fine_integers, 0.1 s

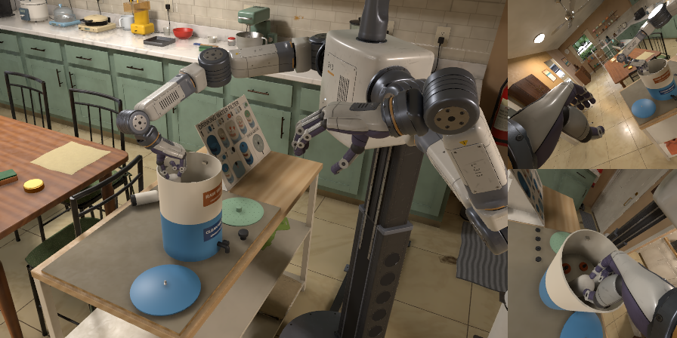R 566 -165 1093, 0 0 -100, -99 -11 0, 13, tips 14 27 124, 15 66 125, 6 44 74, -10 40 66, -21 39 60. L 392 430 1433, 30 -28 -91, -66 63 -41, 50, tips 15 -14 125, 21 -79 125, 4 -79 125, -13 -80 121, -27 -82 110. Base. Camera 718 1021 1776, -29 -82 -49, -95 31 3
56604,-16550,109307,-23443,20904,44,1288,1425,2707,12418,1500,6611,12515,610,4379,7447,-984,4019,6624,-2127,3902,5977,39235,42984,143341,-11478,26812,-5770,4986,1480,-1434,12471,2126,-7948,12540,360,-7892,12525,-1274,-8001,12145,-2740,-8166,10956,0,0,0

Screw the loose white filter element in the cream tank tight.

56736,-16744,108707,-17259,26298,-66,1201,1521,2767,12394,1472,6589,12523,568,4367,7379,-988,4022,6674,-2067,3906,5970,39434,42838,143308,-11484,26825,-5746,4979,1468,-1445,12471,2130,-7943,12543,368,-7864,12530,-1262,-7996,12161,-2746,-8181,10955,-19,-3,-3
